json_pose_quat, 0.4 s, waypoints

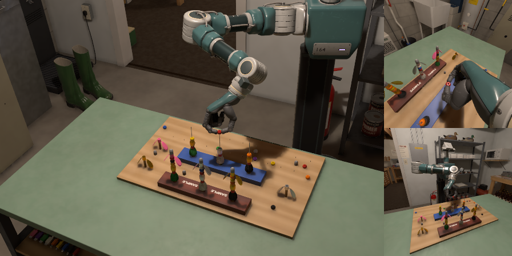R 570 -364 156, 47 4 -88, -1 -100 -5, 2, tips 18 33 106, 18 57 108, 7 43 68, -10 41 60, -21 40 55. Base. Camera 1659 -247 1054, -77 -14 -62, -13 99 -6
{"arm": {"position": [0.570, -0.364, 0.156], "rotation": [0.024, -0.970, 0.012, -0.240], "gripper": 0.002, "thumb": [0.018, 0.033, 0.106], "index": [0.018, 0.057, 0.108], "middle": [0.007, 0.043, 0.068], "ring": [-0.010, 0.041, 0.060], "little": [-0.021, 0.040, 0.055]}, "base": [0.000, 0.000, 0.000]}

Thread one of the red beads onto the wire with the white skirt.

{"arm": {"position": [0.571, -0.364, 0.139], "rotation": [0.026, -0.970, 0.012, -0.241], "gripper": 0.000, "thumb": [0.017, 0.035, 0.105], "index": [0.019, 0.055, 0.106], "middle": [0.007, 0.043, 0.069]}}
